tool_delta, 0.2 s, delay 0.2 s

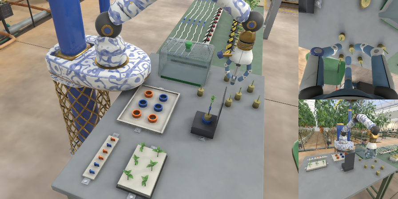R 380 588 842, -1 100 -1, 44 1 90, 36, tips 0 -27 146, 22 13 146, -22 13 146. Base. Camera 719, 2 65 76, 100 -3 0

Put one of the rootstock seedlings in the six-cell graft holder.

R462540530500499499502t500499501i501500500m499500500
